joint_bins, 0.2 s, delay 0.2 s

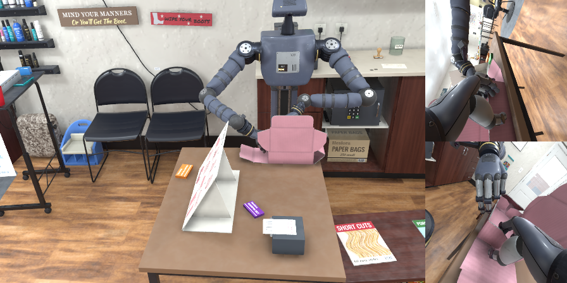R joints 44 41 -57 87 103 -61 -68, 504 -113 824, 1 24 -97, 0 97 24, 22, tips 15 28 124, 24 65 125, 6 65 125, -10 40 66, -21 39 60. L joints 50 33 -89 124 2 -55 15, 431 -29 850, 63 0 -78, -17 98 -14, 47, tips 15 -16 124, 24 -79 125, 7 -77 125, -10 -40 66, -21 -39 60. Torso joints 689. Base. Camera 2164 -158 1828, -86 -12 -49, -10 99 -6

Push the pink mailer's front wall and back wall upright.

127 128 128 126 128 128 126 63 128 128 128 128 128 128 128 128 128 128 128 128 128 128 128 131 126 128 125 133 132 125 130 128 128 128 128 128 128 128 128 128 128 128 128 128 128 128 128 128 128 128
